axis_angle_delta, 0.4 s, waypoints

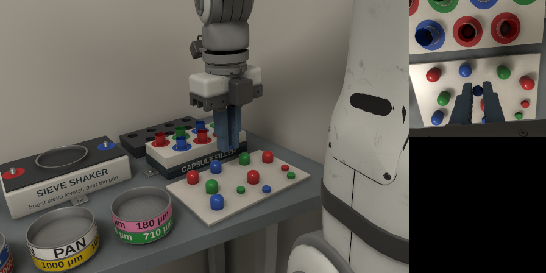R 383 -91 62, -1 0 -100, 3 -100 0, 13. Camera -38 210 305, 78 -47 -41, -54 -84 -5

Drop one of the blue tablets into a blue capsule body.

position: 7.7 -0.9 3.0; rotation: 0.05 -1.00 0.06 0.5; gripper: 1.1
